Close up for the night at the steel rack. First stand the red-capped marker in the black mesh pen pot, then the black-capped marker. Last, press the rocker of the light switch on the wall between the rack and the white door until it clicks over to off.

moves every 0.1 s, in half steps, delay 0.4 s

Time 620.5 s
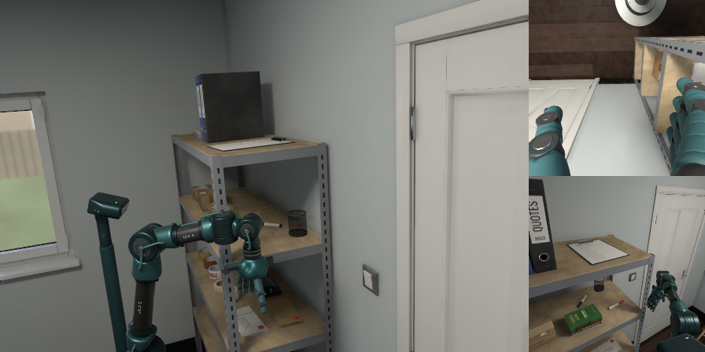C511 R480657547500600500466500594126t500424645i535574647m512574647r488574647l465574647

hold
Ri500503499l500503499
Ri500511495l500511495
Ri500517491l500517491
Ri500521487l500521487
Ri500516489l500516489
Ri500511492l500511492
Ri500507495l500507495
Ri500505496l500505496
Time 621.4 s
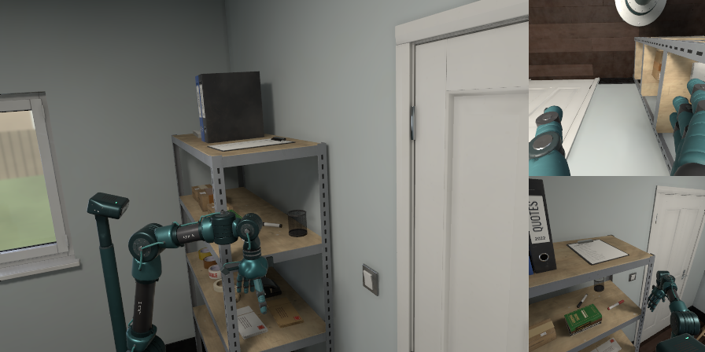C511 R480657547500600500466500594126t500424645i535586641m512574647r488574647l465586641

hold
R491486501501498498500t500504500m500496500r500496500
R476462502500494496500t500507500m500493500r500493500
R458436504498488493500t500510500m500491500r500491500
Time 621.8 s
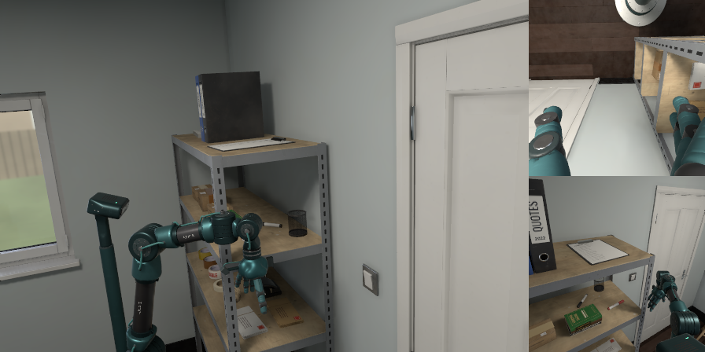C511 R480657547500600500466500594126t500424644i535602630m512574647r488574647l465602630

R445422505499486491500t500510499m500490499r500490499
R438412507498484489500t500509499m500490499r500490499
R433404509499484487500t500508500m500490500r500490500
R431402513499484485500t500507500m500490500r500490500
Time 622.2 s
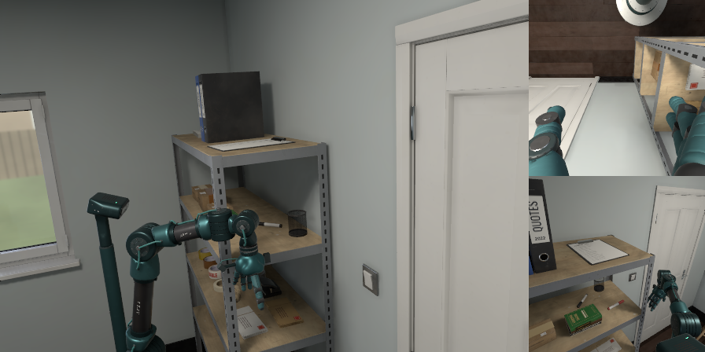C511 R477652547502600500464501593121t500429645i535600632m512568647r488568647l465600632

R430402517499484485500t500507499m500489500r500489500
R433404526500486483500t500507499m500488497r500488497
R436406534501490481500t500508500m500488493r500488493
R444408548502496482500t500509500m500489489r500489489
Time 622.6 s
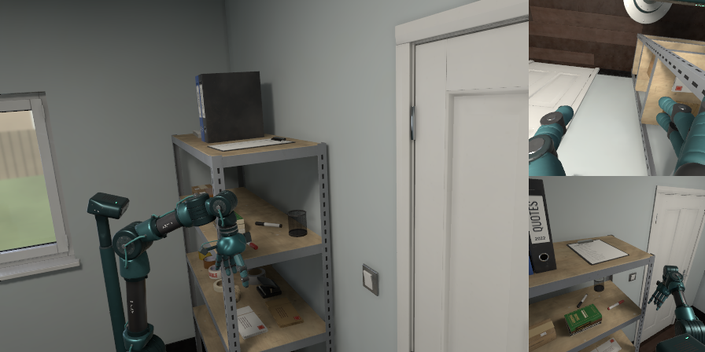C511 R465635549510599499454505589098t500439645i535600632m512555647r488555647l465600632

R452410561505500481500t500510499m500490487r500490487
R460418575509506482500t500510496m500490491r500490491
R462422584513512481500t500511492m500494495r500494495
R468442586514520486500t500510489
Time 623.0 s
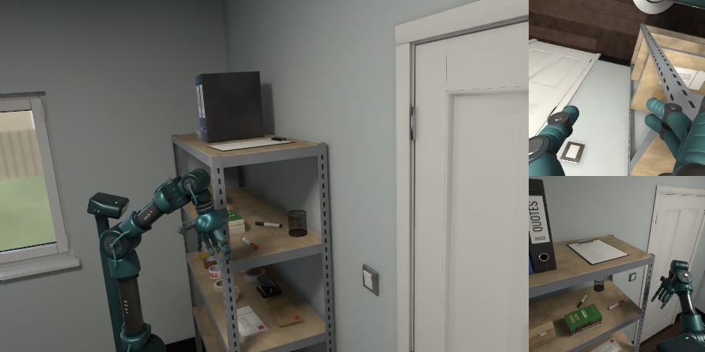C511 R452615554523597501448512584076t500445645i535600632m512540642r488540642l465600632

R467462588516528491500t500510487m500496500r500496500
R469480589517534495500t500509490m500497500r500497500
R470502581517536500500t500509494
R473524573515536506500t500501502i500502498m500496499r500496499l500502498
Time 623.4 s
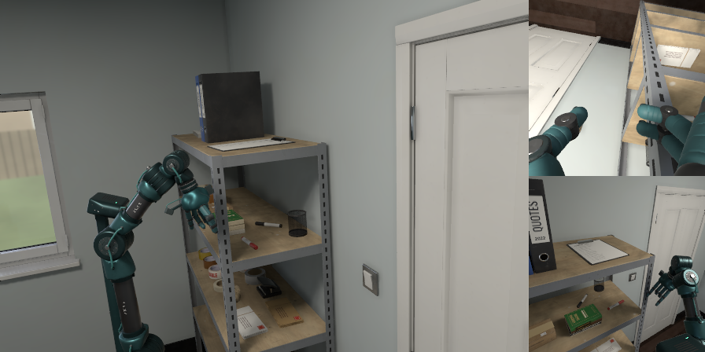C511 R444599569536593504454513588053t500458640i535600632m512529631r488529631l465600632

R475538568514538507500t500496502i500503497m500499500r500499500l500503497
R481552568511540510500t500499500
R486562565510542512500t500502498
R497574567512546515500
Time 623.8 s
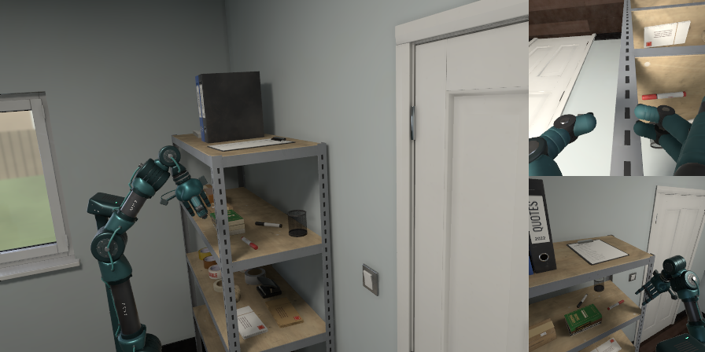C511 R437596586539592504476506597039t500469628i535600632m512526631r488526631l465600632

R502584569512550515500t500502499
R512592573512554515500t500503500i500503497l500503497
R524594575512556515500t500503500
R540586577513558516500i500503498l500503498
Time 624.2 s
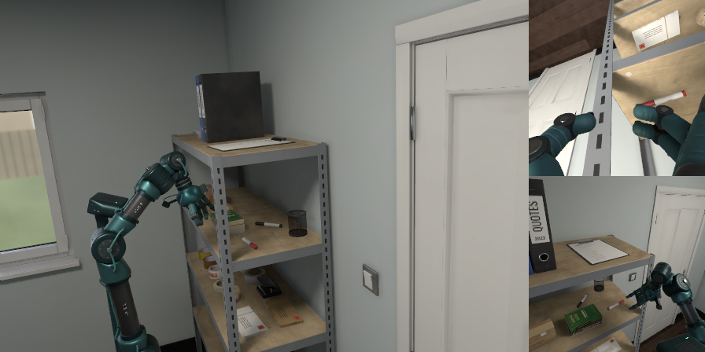C511 R434606598534594500505499600038t500468629i535599632m512525631r488525631l465599632

R557568577513560516500
R568546574514558514500i500504496l500504496
R576526566513552511500i500502498l500502498
R574512559514546509500
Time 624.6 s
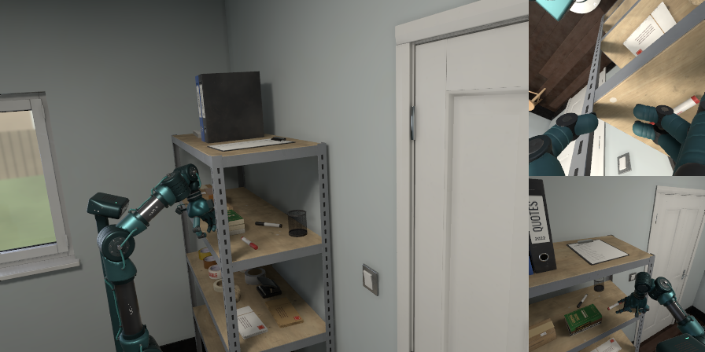C511 R436624612524597496541494591036t500470628i535599632m512525631r488525631l465599632

R567506548512540507500
R561504542511534506500
R553504535507528505500
R543506529505524504500
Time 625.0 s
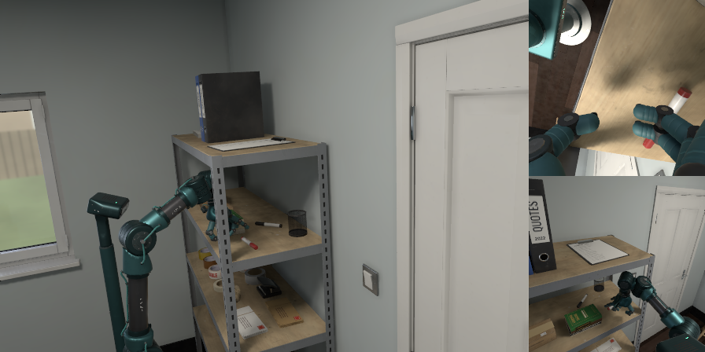C511 R450632627514599497573492568035t500471629i535602629m512525631r488525631l465602629

R532508523505520504500
R522508515505514504500
R511504506502506501500
R504500501
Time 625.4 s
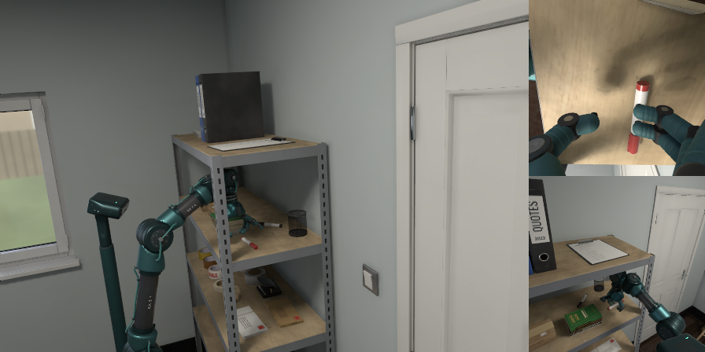C511 R461633635509600500587492549035t500471628i535603629m512525631r488525631l465602629

hold
R500500500
hold
hold
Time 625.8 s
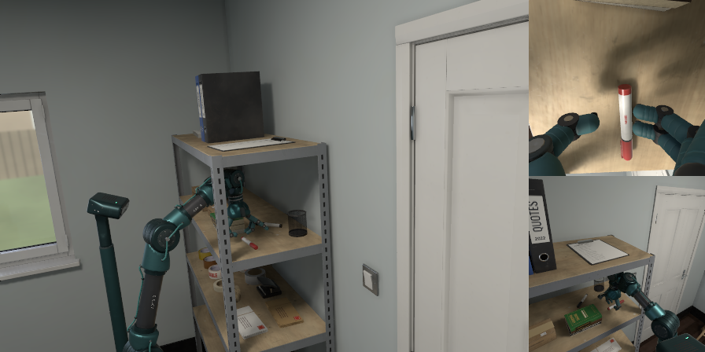C511 R465634637507600502591493541035t500471628i535603629m512525631r488525631l465602629

R509508505501506503500
R517516511503514503500
R517524511503514503500
R511526506503510503500
R506526502501506503500
R502524501
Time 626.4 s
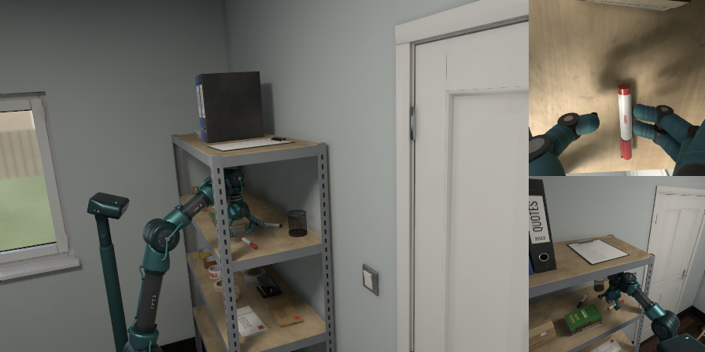C511 R466634637507600502591493540035t500471628i535603629m512525631r488525631l465602629

R500518500
R500514500
hold
hold
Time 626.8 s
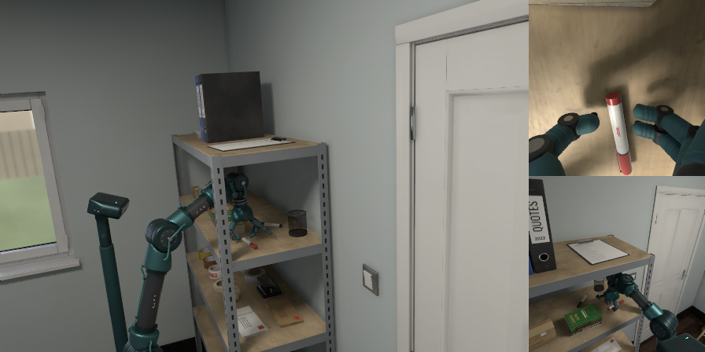C511 R468639639504600504594495533035t500471628i535603629m512525631r488525631l465602629

hold
Rt500504500m500496500r500496500
Rt500505500m500495500r500495500
Rt500505500m500495500r500495500
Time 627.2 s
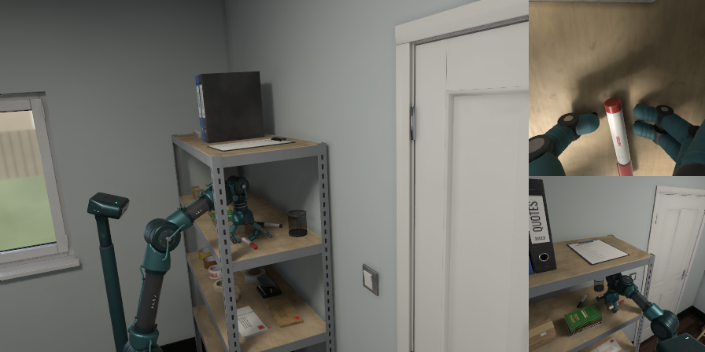C511 R468642639505600503594495532035t500471628i535603629m512525631r488525631l465602629

Rt500504500m500495500r500495500
Rt500503500m500495500r500495500
Rt500503500m500495500r500495500
Rt500504499m500495500r500495500
Rt500505499m500495500r500495500
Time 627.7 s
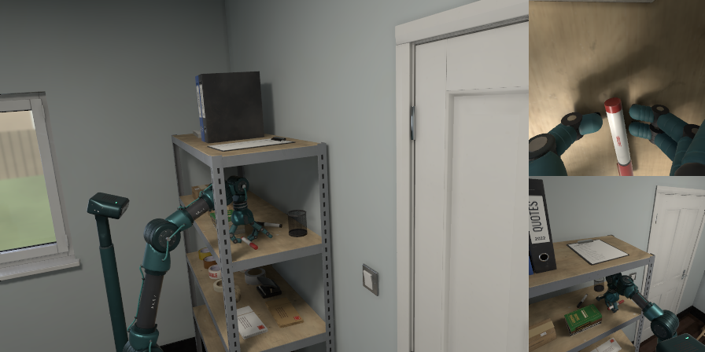C511 R468642639505600503594494532027t500475629i535603629m512520631r488520631l465602629

Rt500505499m500495500r500495500
Rt500505500m500495500r500498500
Rt500499500m500498500r500501500
Rt500502498i500499501m500498498r500498498l500499501
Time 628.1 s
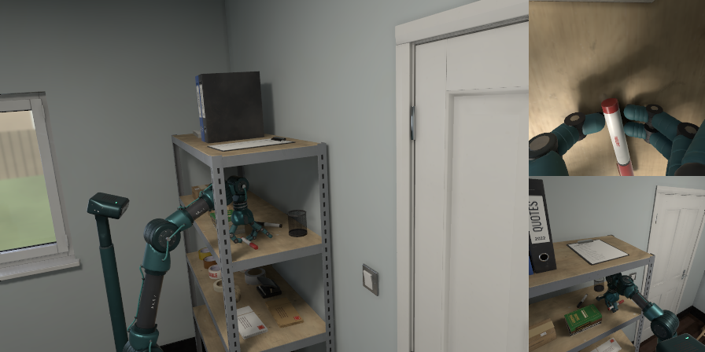C511 R468642639505600503594494532018t500478629i535603629m512515631r488515631l465602629

Rt500504497i500494505m500497497r500495497l500494505
Rt500507496m500496497r500494497
Ri500494505l500494505
Rt500507497i500494505m500495498r500494498l500494505
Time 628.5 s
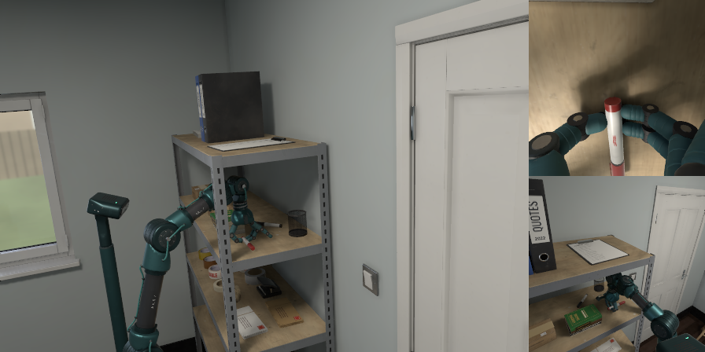C511 R468642639505600503594494532014t500480629i535603629m512512631r488513631l465602629

Ri500493505l500493505
Ri500493505l500493505
Ri500493504l500493504
R500498500i500493504l500493504
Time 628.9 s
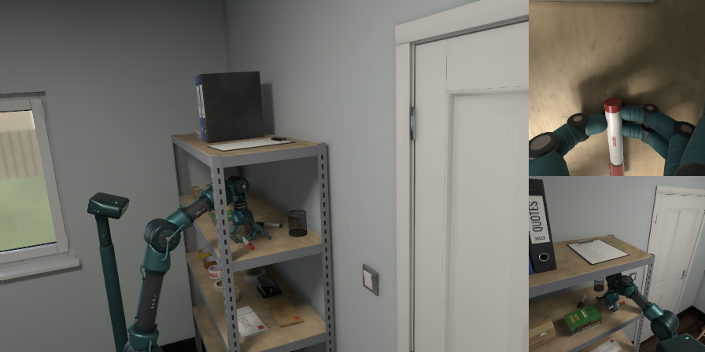C511 R468642639505600503594495532012t500481628i535596634m512511630r488512630l465596634

R500488500i500493504l500493504
R502478501500500500500i500493504l500493504
R511466504505502493500i500494503l500493504
R524460509511506487500
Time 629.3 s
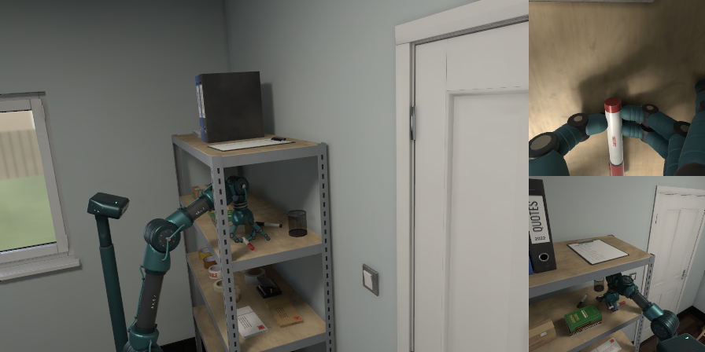C511 R468642639505600503594494532012t500481628i535589640m512511630r488511630l465590639

R537460516515510482500
R546462521518512479500i500497501l500498501
R553462524520514473500
R557462523524516470500
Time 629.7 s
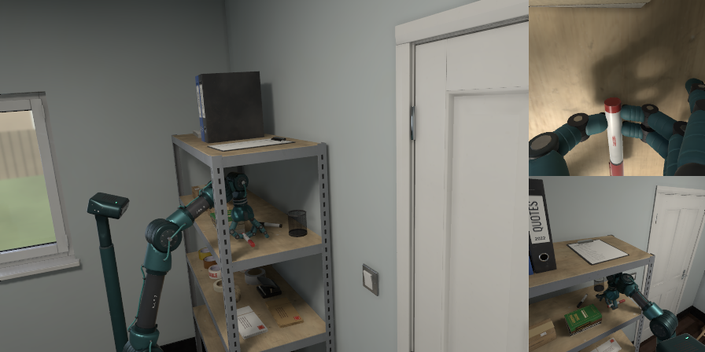C511 R470637639508600505595491531012t500481628i535581644m512511630r488511631l465582644

R563462525529516468500
R563460525531518469500
R564458528531518469500
R567454527531516469500
